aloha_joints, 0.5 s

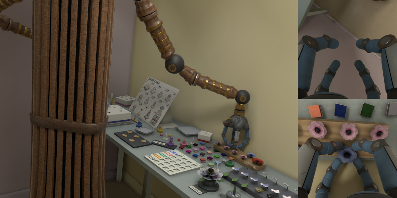R joints 54 30 47 53 -22 -76 -91, 213 -854 53, 0 0 -100, 100 0 0, 41, tips 0 -28 179, 27 0 179, 0 33 179, -34 0 179. L joints 87 67 -124 112 53 -71 79, 456 422 202, 0 0 -100, -77 -64 0, 60, tips 0 40 179, 40 0 179, 0 -40 178, -39 0 179. Torso joints 685. Base. Camera -1518 -606 709, 96 15 -25, 18 -98 10
[1.511, 1.163, -2.169, 1.962, 0.931, -1.238, 1.385, 0.31, 0.000, 0.040, 0.179, 0.040, 0.000, 0.179, 0.000, -0.040, 0.178, -0.039, 0.000, 0.179, 0.943, 0.531, 0.821, 0.931, -0.389, -1.330, -1.588, 0.21, 0.000, -0.028, 0.179, 0.027, 0.000, 0.179, 0.000, 0.033, 0.179, -0.034, 0.000, 0.179, 0.685, 0.000, 0.000, 0.000]

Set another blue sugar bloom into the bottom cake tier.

[1.511, 1.163, -2.169, 1.961, 0.931, -1.237, 1.385, 0.31, 0.000, 0.040, 0.179, 0.039, 0.000, 0.179, 0.000, -0.040, 0.179, -0.040, 0.000, 0.179, 0.916, 0.517, 0.821, 1.009, -0.374, -1.393, -1.593, 0.13, 0.000, -0.024, 0.177, 0.023, 0.000, 0.177, 0.000, 0.028, 0.177, -0.028, 0.000, 0.177, 0.685, 0.000, 0.000, 0.000]
